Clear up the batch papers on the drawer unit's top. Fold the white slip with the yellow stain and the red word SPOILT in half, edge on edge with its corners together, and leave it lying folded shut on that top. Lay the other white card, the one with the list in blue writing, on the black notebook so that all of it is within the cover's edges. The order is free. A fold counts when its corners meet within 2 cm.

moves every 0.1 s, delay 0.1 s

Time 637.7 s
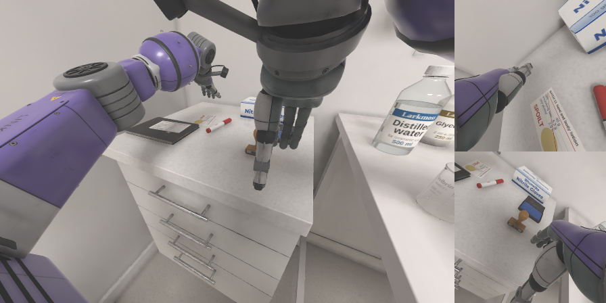C531 R517530297498600497544503590096t515488623i521606624m504606625r487607622e578498258 L477542406476597505485502401030t556397575i527356597m504347602r483355597e450513316

Lt514562538i491525520m500591509r503570520
Lt480586545i491532520m502596471r506597486
Lt442587530i494524513m503562450r506576452
Lt449556513r504535451
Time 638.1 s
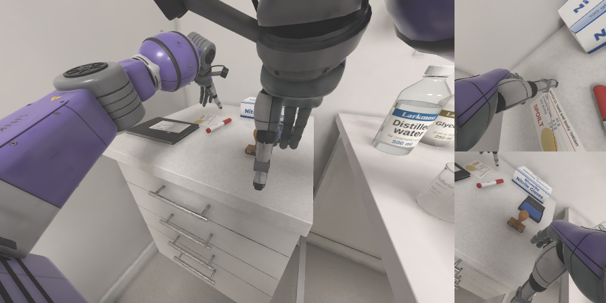C531 R517530297498600497544503590096t515488623i521606624m504606625r487607622e578498258 L477542406476597505485502401036t563468619i517386620m505448600r488444606e450513316

Lt466530499i499504502
Lm500501496r500500492
Lt493505498
hold
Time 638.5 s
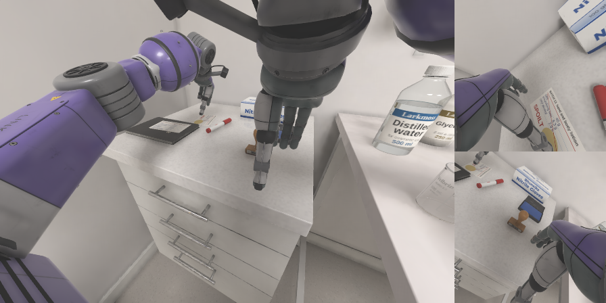C531 R517530297498600497544503590096t515488623i521606624m504606625r487607622e578498258 L477542407476597505485502401071t518511623i515394624m506457575r490460567e450513316

Lt498504499i507496499
hold
hold
hold
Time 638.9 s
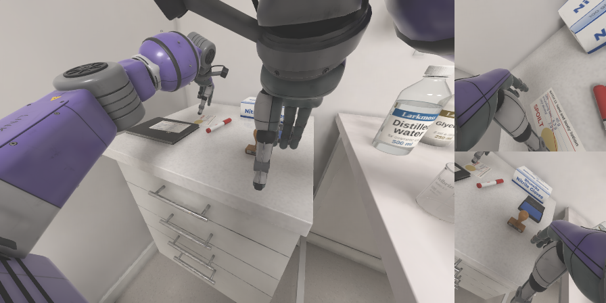C531 R517530297498600497544503590096t515488623i521606624m504606625r487607622e578498258 L477542407476597505485502401077t515515622i521391623m506457574r490460566e450513316

hold
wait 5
L499513498500501499500
L498525496
L497519497
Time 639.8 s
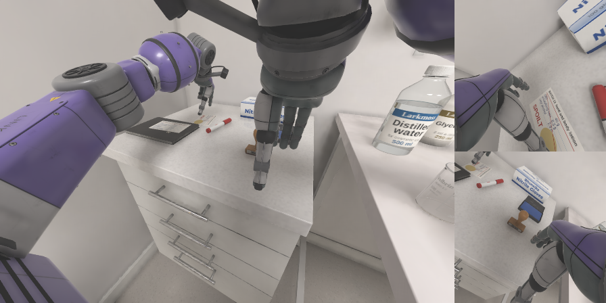C531 R517530297498600497544503590096t515488623i521606624m504606625r487607622e577498258 L477546406476597506484502401077t515516622i522390623m506457574r490460566e445516317

L499507499
L500500500500501500500
hold
hold
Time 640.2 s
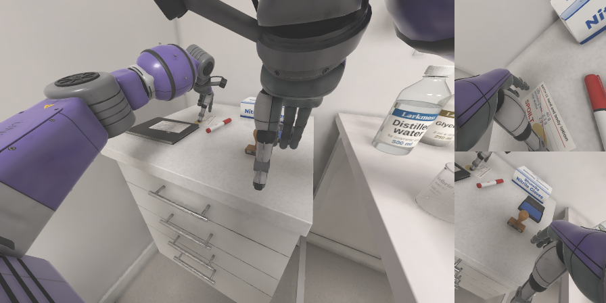C531 R517530297498600497544503590096t515488623i521606624m504606625r487607622e577498258 L477549405477597506483502401077t515516622i522390623m506457574r490460566e444516317

hold
L500501500
L499502500
L499503500
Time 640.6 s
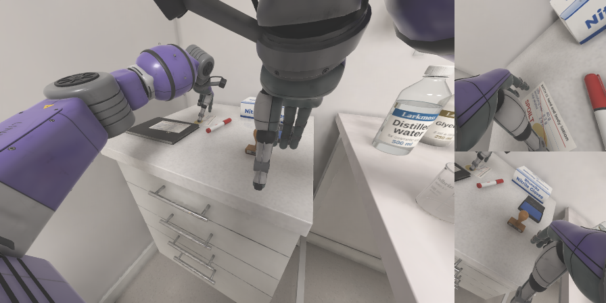C531 R517530297498600497544503590096t515488623i521606624m504606625r487607622e577498258 L477549405477597506483502401077t515516622i522390623m506457574r490460566e444517317

L500504500
L500504500
L500503500
L500503500
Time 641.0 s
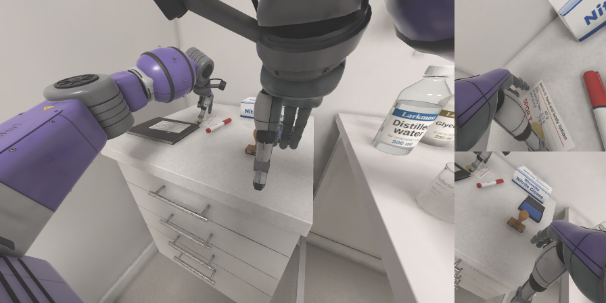C531 R517530297498600497544503590096t515488623i521606624m504606625r487607622e577498258 L476551405477597506483502401077t515516622i522390623m506457574r490460566e443517317

L500504500
L500504500
L500504500
L500500500
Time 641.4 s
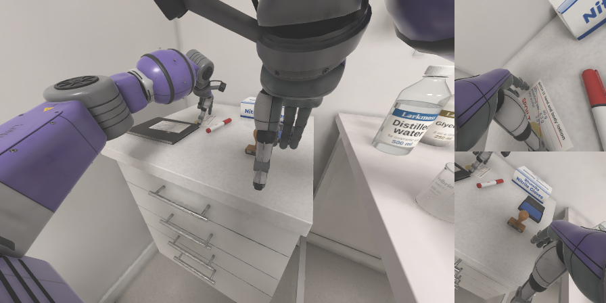C531 R517530297498600497544503590096t515488623i521606624m504606625r487607622e577498258 L477552406477597506483502402077t514516622i522390623m506457574r490460566e443518317

Lt500499501
hold
hold
Lt501500500
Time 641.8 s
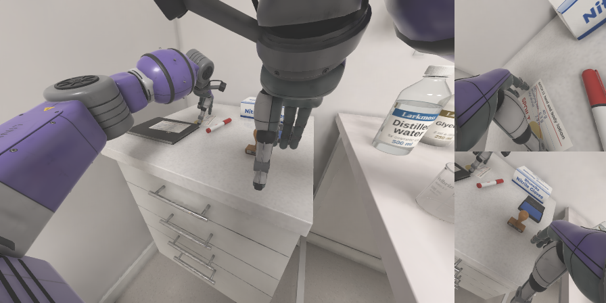C531 R517530297498600497544503590096t515488623i521606624m504606625r487607622e578498258 L476552405477597506483502401077t514516622i522390623m506457574r490460566e443517317

hold
L500501501
L500502501
L501503500
hold
Lt500499500
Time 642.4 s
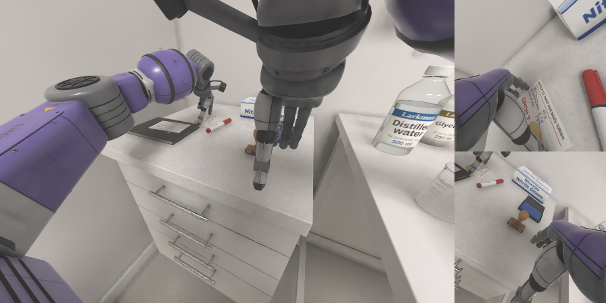C531 R517530297498600497544503590096t515488623i521606624m504606625r487607622e577498258 L477552406477597506483502402078t514516621i522390622m506457574r490460566e443518317

Lt500497500
Lt499495501
Lt502486503i494509503
Lt502481503i493515503
Lt503481503i495515503
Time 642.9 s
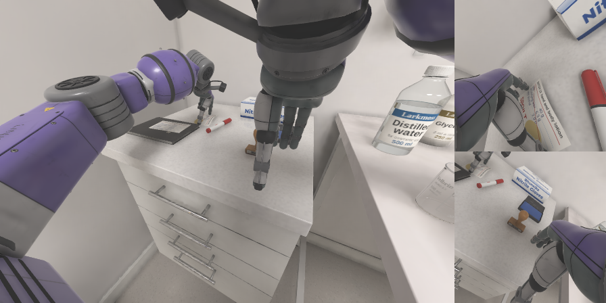C531 R517530297498600497544503590096t515488623i521606624m504606625r487607622e577498258 L477552406477597506483502402070t512510622i518393624m506457574r490460566e443518317

Lt503484502i499511501
Lt503486501i500510500
Lt503486500i500512500
Lt503486500i500512500
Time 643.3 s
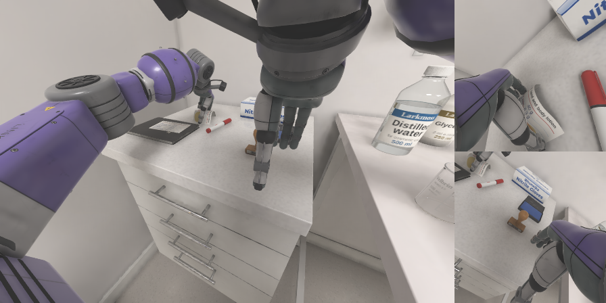C531 R517530297498600497544503590096t515488623i521606624m504606625r487607622e577498258 L477551405477597505483501401051t512498624i515408625m506457574r490460566e443517317

Lt503486500i500512500
Lt503492501i500508500
Lt504484500i502513500m500500499r500500499
Lt505469495i503527495m500500497r500500497
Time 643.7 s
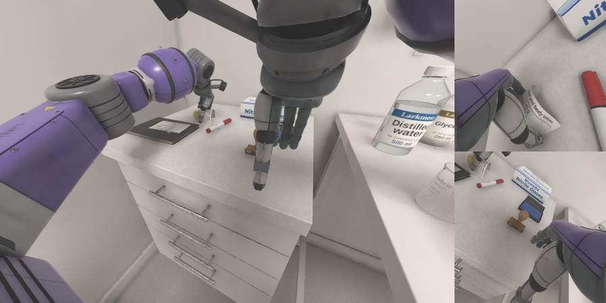C531 R517530297498600497544503590096t515488623i521606624m504606625r487607622e577498258 L477551405477597506483502402039t511492624i514419625m506457574r490460566e443517317

Lt507456489i505538489
Lt506462488i504533488m500500497r500500497
L499504501t504480494i502515495m500500497r500500497
Lt502493499i501504500m500500497
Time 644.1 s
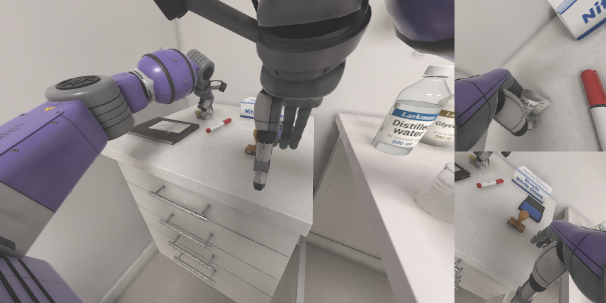C531 R517530297498600497544503590096t515488623i521606624m504606625r487607622e577498258 L477552405477597506483502402000t515461619i517447620m506457571r490460562e443518317

Lt502499501i500499502m500500497r500499497
Lt501501502i499498502m500500497r500499497
Lt501503502i499497502m500500497
Lt501504502i499496502m500500497r500499498
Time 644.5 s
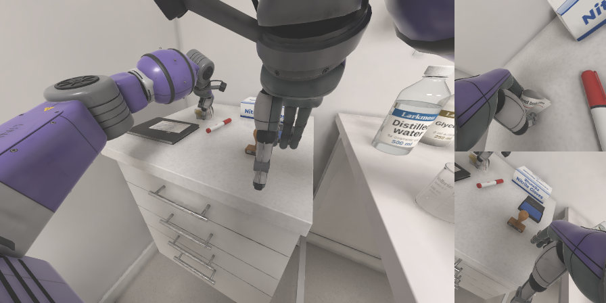C531 R517530297498600497544503590096t515488623i521606624m504606625r487607622e577498258 L477551406477597506483502402000t515460621i517446622m506456567r490459559e443517317

Lt500505502i499496502m500499498
Lt500506502i499495502m500499501r500499501
Li499494502m500500503r500500503
Lt500506502i499494502m500501504r500501504
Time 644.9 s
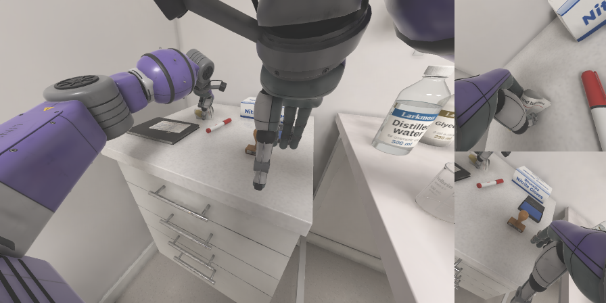C531 R517530297498600497544503590096t515488623i521606624m504606625r487607622e577498258 L477551406477597506483502402000t515461622i517445623m506456565r490458558e443517317

L499504501501499500500t501499500i500501500m500500504
L499502500505499499500t502486495i502514495m500500501
L498500500509500498500t504474488i505526487m500499499r500499498
L498499501513500497500t505472486i506527485m500500497
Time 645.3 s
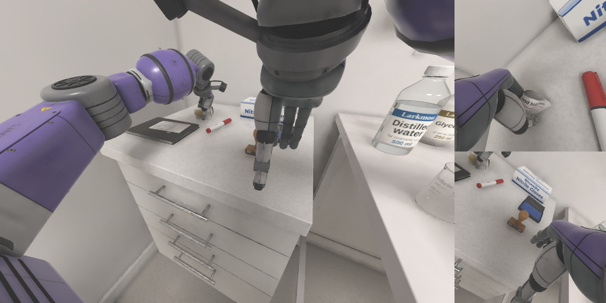C531 R517530297498600497544503590096t515488623i521606624m504606625r487607622e577498258 L477551405478597511483507402000t515460621i517446623m506456569r490459561e438518316

L498499501515500497500t505471485m500500497r500499497
L499500500515500497500t505471485i506528484m500500497r500499497
L500500500515500497500t504476489i505523488m500500497
L500500500515500497500t503483494i503517493m500500497r500499498
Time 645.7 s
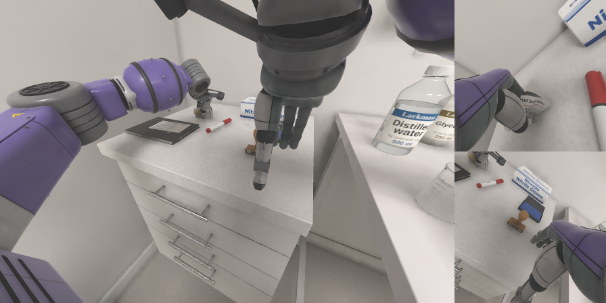C531 R517530297498600497544503590096t515488623i521606624m504606625r487607622e578498258 L476551407482593532484530406000t515460622i517446623m506456565r489457557e428521314

L500500500515500496500t502488497i502512496r500499498
L500501501515500496500t502488496m500499498
L500500501514500497500t501487496i501514495m500499499
L500500500511500498500
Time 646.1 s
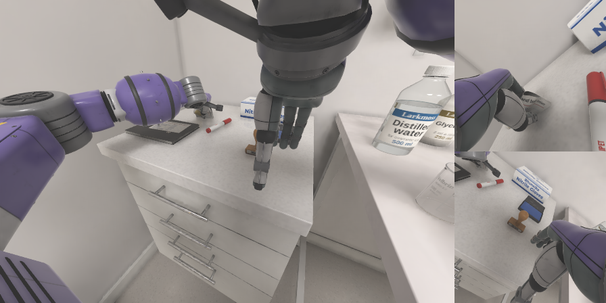C531 R517530297498600497544503590096t515488623i521606624m504606625r487607622e578498258 L477550408487584552487551415000t515460623i517446624m506455562r489456555e422524312

L500501500507500499500t502486495
L499503500i502515494
Lt502485495
L500502500
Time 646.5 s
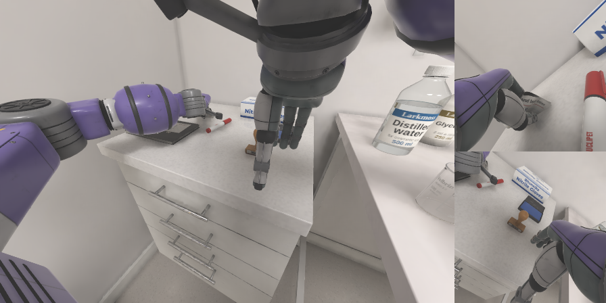C531 R517530297498600497544503590096t515488623i521606624m504606625r487607622e577498258 L477550408488579560487559420000t514460623i516446625m506455562r489456555e420525311

Lt503481492i504519491
Lt504478490i505523489m500500501
Lt504474487i505526486
L500501501500501500500t503479491i504522490r500501501
L500498501t501504502i500497501m500499503r500502504
L501495500500501499500t501536504i498463503m500503507r500501507
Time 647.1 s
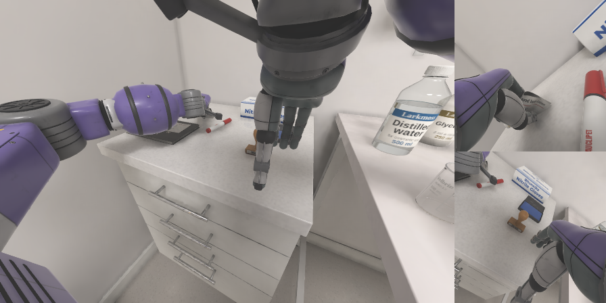C531 R517530297498600497544503590096t515488623i521606624m504606625r487607622e578498258 L477550408488579560487558420000t515459624i517445625m506455563r490457557e420525311

L501494500t501550501i498452500m500502510r501502509
L500495500t501553496i499454495e501502501
L500499500t502554489i500479495m500499505
L500502500t503550485
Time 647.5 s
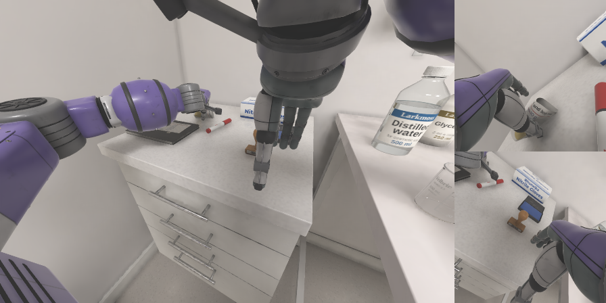C531 R517530297498600497544503590096t515488623i521606624m504606625r487607622e577499258 L477545408490579561487559421049t513490627i515395624m506457573r490459565e420525311

L499503500t504547483m500500501
L499504500t505540482i500501500
L499504500t507532484
L499503500
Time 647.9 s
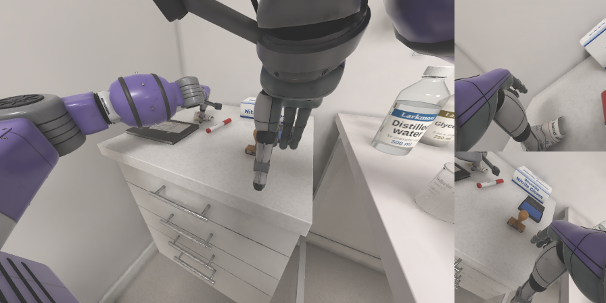C531 R517530297498600497544503590096t515488623i521606624m504606625r487607622e578499258 L477542408490580560487558420085t512526617i515395624m506456574r490459565e420523311

L500501500t507512493
L500498501t506504498
L501495500t504499501
L500492500t501494504
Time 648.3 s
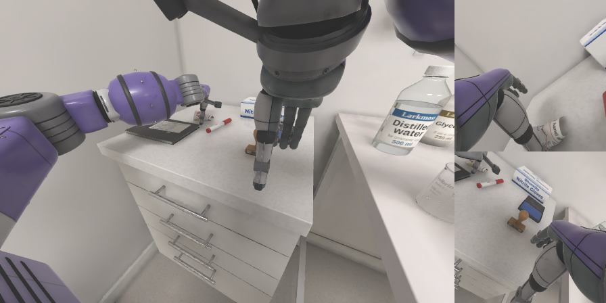C531 R517530297498600497544503590096t515488623i521606624m504606625r487607622e577498258 L477542408489580559487558420091t520532614i515395623m506456574r490459565e420523311

L500490500t496485508
L500492500t495483508
L500496500
hold
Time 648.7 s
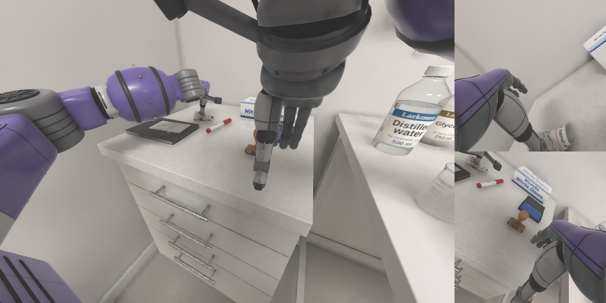C531 R517530297498600497544503590096t515488623i521606624m504606625r487607622e577498258 L477538408489579560487559420074t515515622i515395623m506456574r490459565e420522311

hold
Lt500499500
hold
hold
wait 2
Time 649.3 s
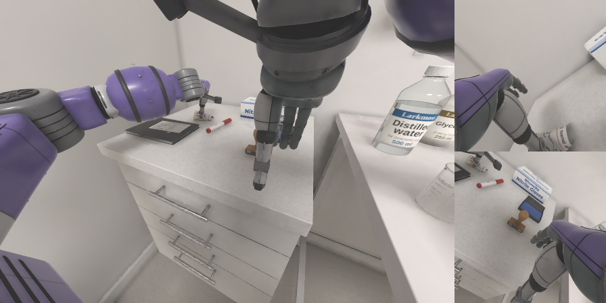C531 R517530297498600497544503590096t515488623i521606624m504606625r487607622e577498258 L477538408489579560487559420072t515513623i515395623m506456574r490459565e420522311

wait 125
L499498498496501502500
L498496495492503503500
L497495492488505504500
L495496491485505504500
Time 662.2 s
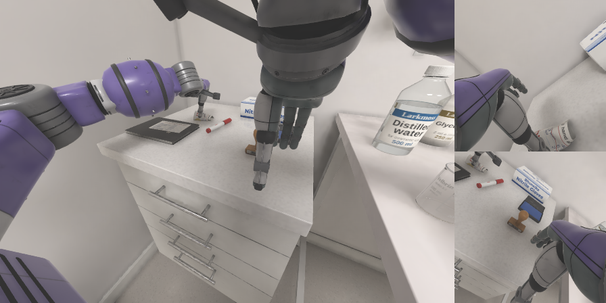C531 R517530297498600497544503590096t515488623i521606624m504606625r487607622e578498258 L476537406488585551481549415072t515513623i515395623m506456574r490459565e420519311

L495497490484506504500
L495499490485506505500
L495500490485506505500
L495500490484505505500
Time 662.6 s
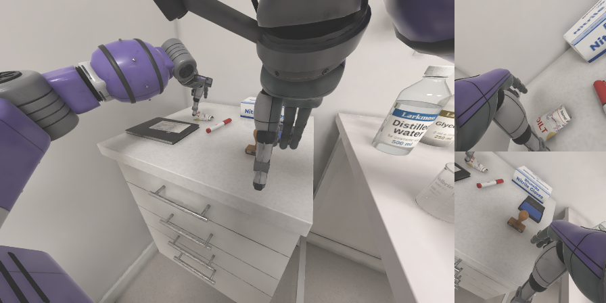C531 R517530297498600497544503590096t515488623i521606624m504606625r487607622e578498258 L474537400485594531470526408072t515513623i515395623m506456574r490459565e422515310

L495500490484505505500
L495501490485506505500e512495504
L494501490485506504500e512498504
L495502491485506504500
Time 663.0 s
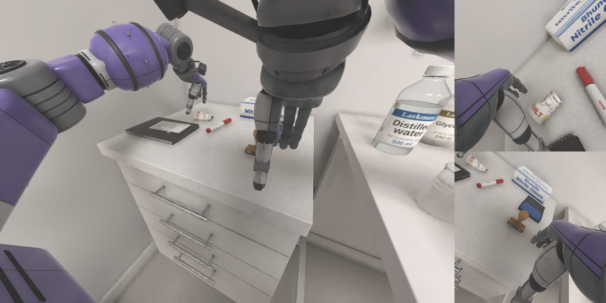C531 R517530297498600497544503590096t515488623i521606624m504606625r487607622e577498258 L471538395481598510461502408072t515513623i515395623m506456574r490459565e427512312

L496501493488504504500
L497500494491503503500
L498500497495502502500
hold
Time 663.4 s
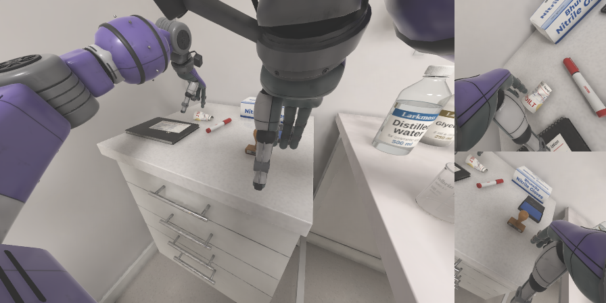C531 R517530297498600497544503590096t515488623i521606624m504606625r487607622e577498258 L470538392476597498456487411072t515513623i515395623m506456574r490459565e432510313

hold
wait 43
Lt508499501i501496499m500500503r500500501
Lt540470500i504485494m499497521r499502510
Lt559438486i507476487m497462549r497487540
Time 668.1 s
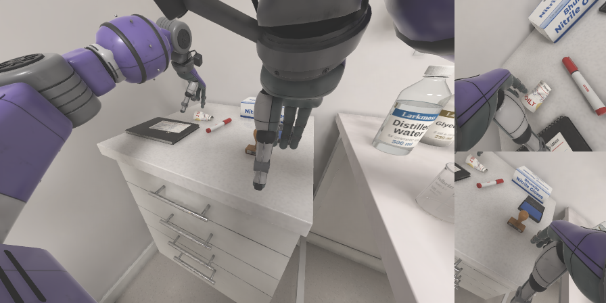C531 R517530297498600497544503590096t515488623i521606624m504606625r487607622e577498258 L470538392476597498457487411073t520512623i515392623m506457576r490460566e432510313

Lt548413465i509471479m497409537r494440552
Lt506411453i508474477m499400508r493398522
Lt484441465i505485485m501432483r495413495
Lt479471484
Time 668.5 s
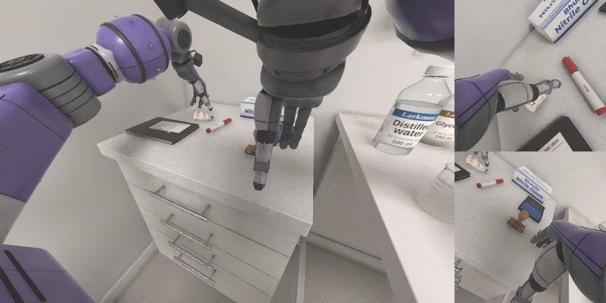C531 R517530297498600497544503590096t515488623i521606624m504606625r487607622e577498258 L470538392476597498457487411036t575414583i525361603m503364617r483382617e432510313

Lm501490490r500489490
Lt493496499i500497497r501501501
Li499502502m500495495r501503503
Li499503503
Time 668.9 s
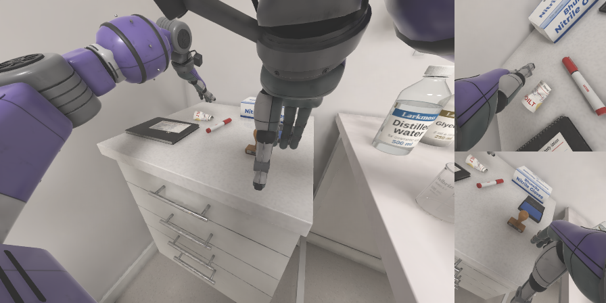C531 R517530297498600497544503590096t515488623i521606624m504606625r487607622e578498258 L470538392476597498457487411029t557398576i526358599m505348603r483360603e432510313

Li499506506
hold
Li500502502
hold
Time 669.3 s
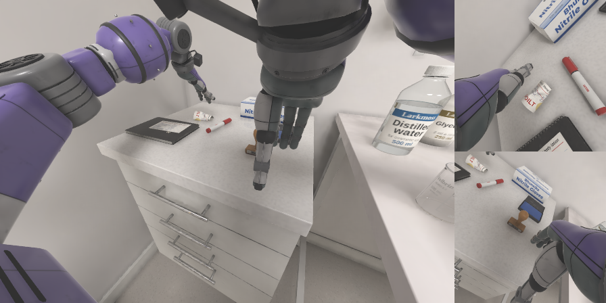C531 R517530297498600497544503590096t515488623i521606624m504606625r487607622e578498258 L470538392476597498457487411026t556397575i525364605m504346602r484362605e432510313

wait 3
L502504498496498499500
L503509497492496499500
L504514497490495499500
L503516497490495499500
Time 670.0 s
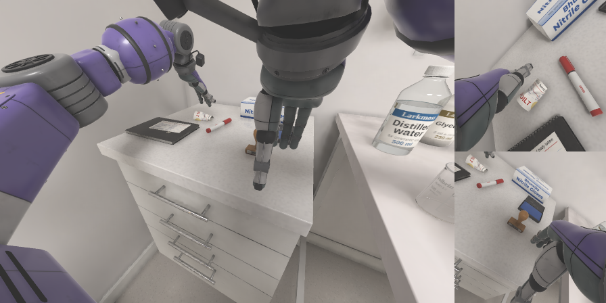C531 R517530297498600497544503590096t515488623i521606624m504606625r487607622e577498258 L471542391478597487461479410026t556397575i525364605m504346602r484362605e436511314

L501515497493497499500
L500511498
L499506499499500500500
L500502500
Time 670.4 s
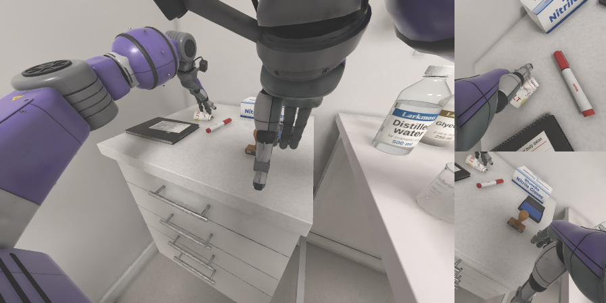C531 R517530297498600497544503590096t515488623i521606624m504606625r487607622e578498258 L471546389479596480463473411026t556397575i525364605m504346602r484362605e438512315

hold
hold
hold
L499502499
L499504499501500501500
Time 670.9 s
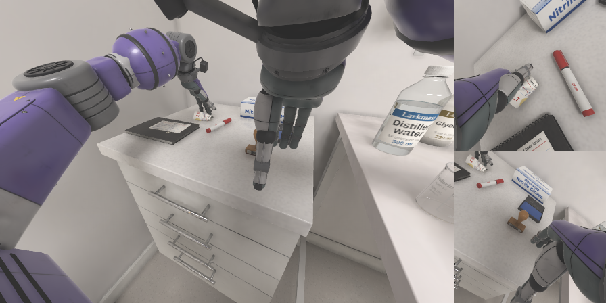C531 R517530297498600497544503590096t515488623i521606624m504606625r487607622e577498258 L471547389479596480463473411026t556397575i525364605m504346602r484362605e438513315

L499505499
L500505499
L500504500
L500504500
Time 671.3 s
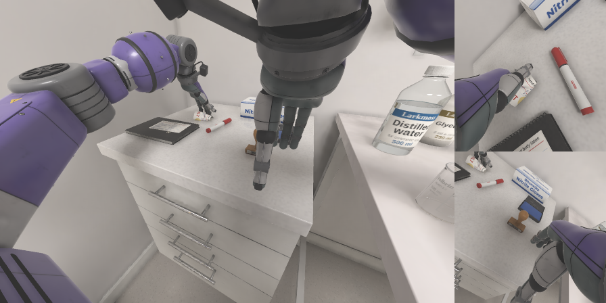C531 R517530297498600497544503590096t515488623i521606624m504606625r487607622e578498258 L471549389478596481463474411026t556397575i525364605m504346602r484362605e436513315

L500504500
L500504500
L500502500
hold
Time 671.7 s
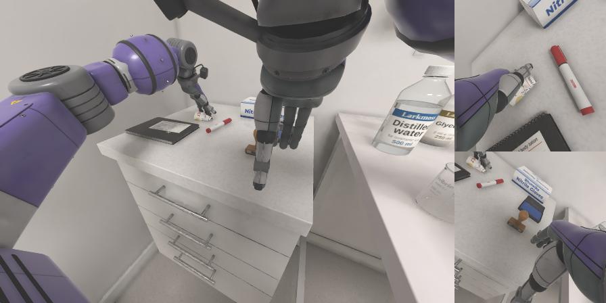C531 R517530297498600497544503590096t515488623i521606624m504606625r487607622e578498258 L471550389478596481463474411026t556397575i525364605m504346602r484362605e435514315

hold
L501502499501497497500
L503505497502494494500
L504507496504492493500
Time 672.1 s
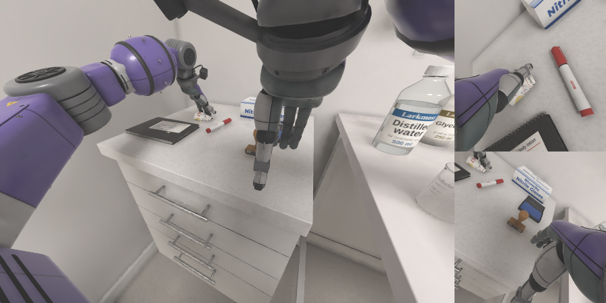C531 R517530297498600497544503590096t515488623i521606624m504606625r487607622e578498258 L472551389483597482466477409026t556397575i525363605m504346602r484362605e432515314

L504508496506491492500
L503509496508492492500
L502510497509495492500
L502511497510496493500
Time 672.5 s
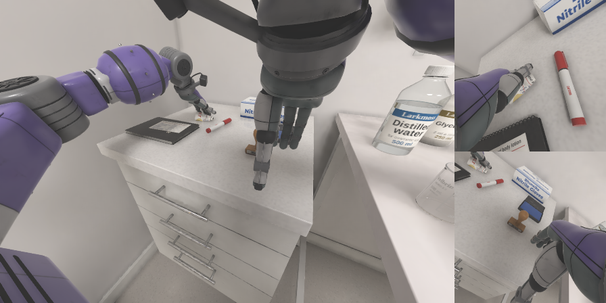C531 R517530297498600497544503590096t515488623i521606624m504606625r487607622e578498258 L474555387497600493474493404027t556397575i525363605m504346602r484362605e421518311

L502512498511497493500
L501511499511498494500
L500510499510500497500
L500506500506500499500
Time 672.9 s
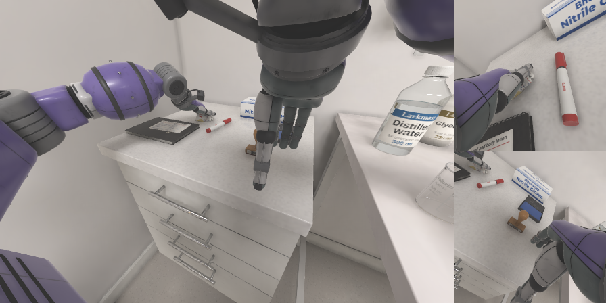C531 R517530297498600497544504590096t515488623i521606624m504606625r487607622e578498258 L474559387505599510477511403027t556397575i525363605m504346602r484362605e412522307

L500503500
hold
Lr500502501
L500499501498501500500
L499490502496502502500r500503501e506498503
